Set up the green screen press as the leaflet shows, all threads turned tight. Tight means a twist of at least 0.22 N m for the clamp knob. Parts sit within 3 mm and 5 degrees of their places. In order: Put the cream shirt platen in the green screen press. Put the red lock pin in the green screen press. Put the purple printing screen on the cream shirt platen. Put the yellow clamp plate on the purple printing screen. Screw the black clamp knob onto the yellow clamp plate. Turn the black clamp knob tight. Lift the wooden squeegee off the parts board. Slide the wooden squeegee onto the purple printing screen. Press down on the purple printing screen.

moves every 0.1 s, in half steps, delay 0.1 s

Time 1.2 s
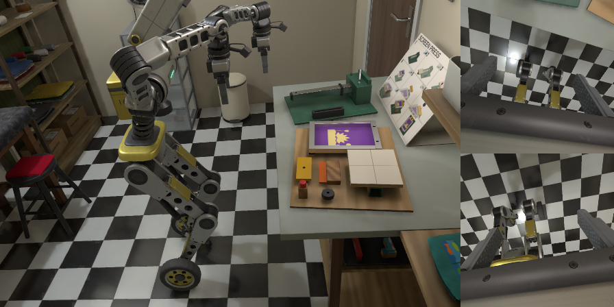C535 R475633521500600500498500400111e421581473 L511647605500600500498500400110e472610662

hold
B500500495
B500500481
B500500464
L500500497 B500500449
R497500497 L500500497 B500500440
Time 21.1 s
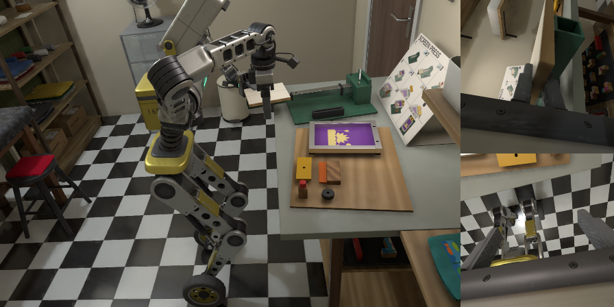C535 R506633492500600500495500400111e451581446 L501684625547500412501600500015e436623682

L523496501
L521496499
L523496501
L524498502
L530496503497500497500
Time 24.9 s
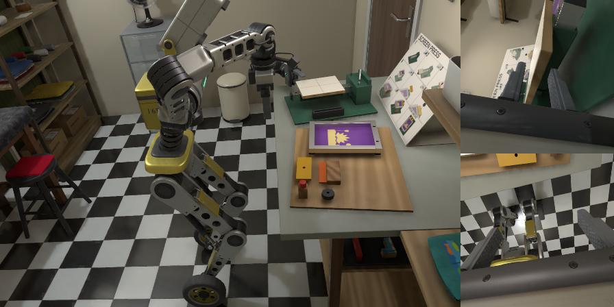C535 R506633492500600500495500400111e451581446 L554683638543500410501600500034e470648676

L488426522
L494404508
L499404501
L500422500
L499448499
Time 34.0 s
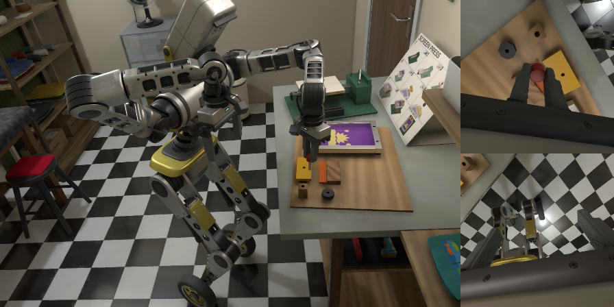C535 R476633446500600500445500417111e405581434 L537673480493600497446499584020e548619553

L559498582493510510500
L554500586493508510500
L549504588491508508500
L546504591491508505500
L540502594491508502500
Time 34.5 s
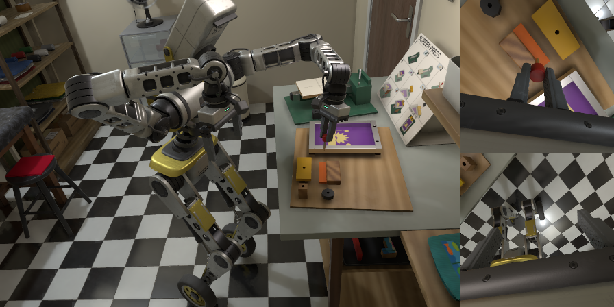C535 R476633446500600500445500417111e405581434 L553672503483598489454502589020e554624580

L534504596493508501500
L530504598493508501500
L527502597493508498500
L521502600494506497500
L515502603494506497500
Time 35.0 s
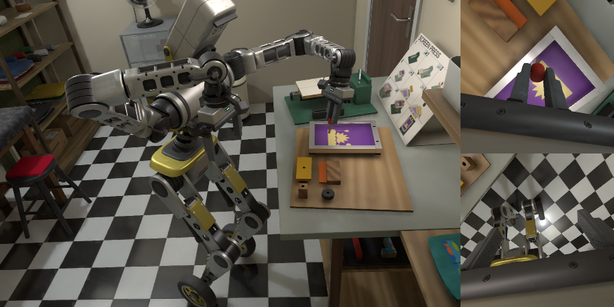C535 R476633446500600500445500417111e405581434 L563673530481597483460509591020e549628607

L510500602496508496500
L504498602497508494500
L497496603497508494500
L491494603499508493500
L486492603500508492500
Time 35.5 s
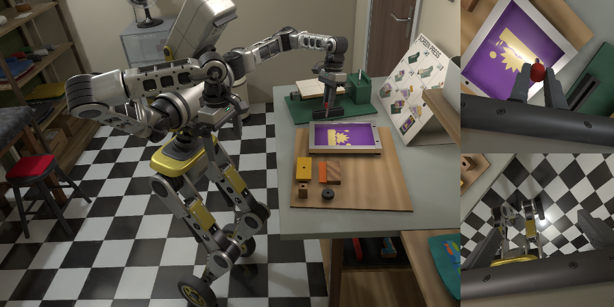C535 R476633446500600500445500417111e405581434 L565673558484597479467515593020e534630630

L482490601502508490500
L476488601503508492500
Re500500500 L472486599506510492500e426516544
L465484598509510492500
L459484595510510491500
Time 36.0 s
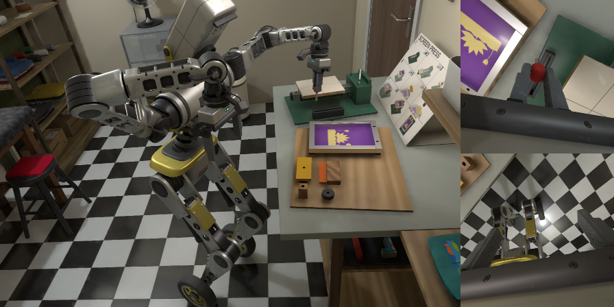C535 R476633446500600500445500417111e405581434 L559670587491598482477515596020e514633646

L452484593513512491500e414502530
L449486590514514492500e410484526
Re500502500 L447498581516514494500e403466519
L449512569517512495500e406456510
L467524544e438474503
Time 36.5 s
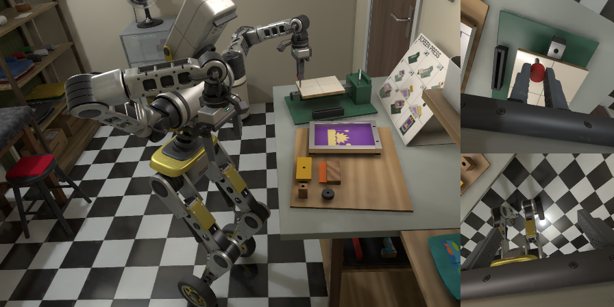C535 R476633446500600500445500417111e405581434 L546667612499600495489505599020e489632653

L488532516504502499500e469492501
L500524503
L500508500
hold
hold
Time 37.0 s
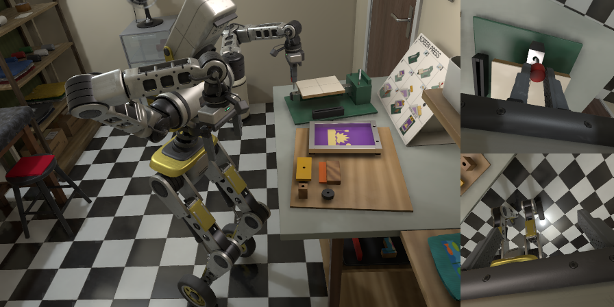C535 R476633446500600500445500417111e405581434 L541672618500600500492500600020e480628654

L506512497
L512522495
L509522498
L503518500
L500520500
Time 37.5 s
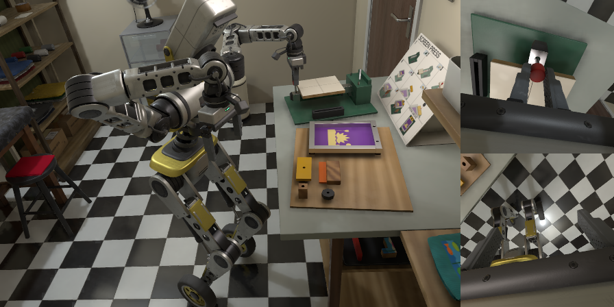C535 R476633446500600500445500417111e405581434 L543676617500600500492500600020e481628654

L500522500
L500526500
L500528500
L500528500
L500524500e499508501
